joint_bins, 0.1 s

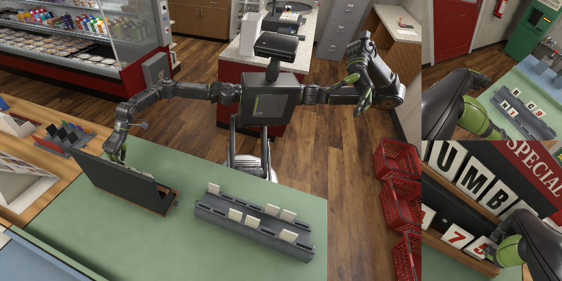R joints 62 98 -53 76 88 -54 3, 414 -697 101, 14 -8 -99, 91 -38 16, 0, tips 16 38 124, 16 54 126, 7 45 62, -10 43 56, -22 42 51. L joints 119 53 -50 120 89 -99 126, 376 144 399, 41 -73 -55, -83 -55 10, 96, tips 15 12 123, 21 -106 124, 4 -106 125, -13 -107 122, -28 -104 102. Torso joints 309. Base. Camera 959 -305 787, -70 0 -71, -1 100 0

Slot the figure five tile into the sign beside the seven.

128 127 127 127 128 129 127 0 128 128 128 128 128 128 128 128 128 128 128 128 128 128 128 128 128 128 128 128 128 128 255 128 128 128 128 128 128 128 128 128 128 128 128 128 128 128 128 128 128 128
